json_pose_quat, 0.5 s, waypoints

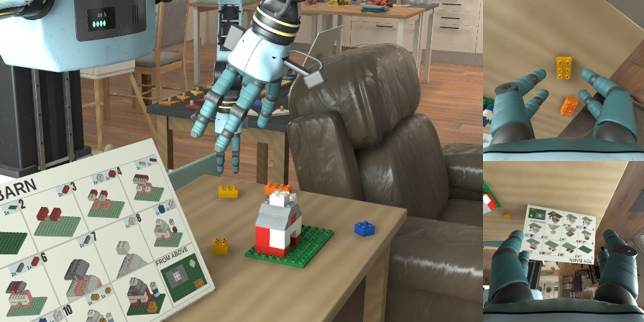R 531 -234 381, -39 -4 -92, 10 -99 0, 112, tips 19 -66 131, 19 66 131, -19 66 131, -19 -66 131. L 128 390 85, 0 0 -100, -51 86 0, 50, tips 19 33 131, 19 -33 131, -19 -32 131, -19 33 131. Base. Camera 1029 -1032 626, -50 81 -30, 85 52 1
{"right": {"position": [0.531, -0.234, 0.381], "rotation": [0.009, 0.978, 0.052, -0.200], "gripper": 0.112, "thumb": [0.019, -0.066, 0.131], "index": [0.019, 0.066, 0.131], "middle": [-0.019, 0.066, 0.131], "ring": [-0.019, -0.066, 0.131]}, "left": {"position": [0.128, 0.390, 0.085], "rotation": [0.002, -0.267, 0.964, -0.001], "gripper": 0.050, "thumb": [0.019, 0.033, 0.131], "index": [0.019, -0.033, 0.131], "middle": [-0.019, -0.032, 0.131], "ring": [-0.019, 0.033, 0.131]}, "base": [0.000, 0.000, 0.000]}

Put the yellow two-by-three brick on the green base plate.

{"right": {"position": [0.531, -0.235, 0.381]}, "left": {"position": [0.126, 0.391, 0.039], "rotation": [-0.001, -0.262, 0.965, 0.003], "thumb": [0.019, 0.033, 0.132], "middle": [-0.019, -0.033, 0.131]}}
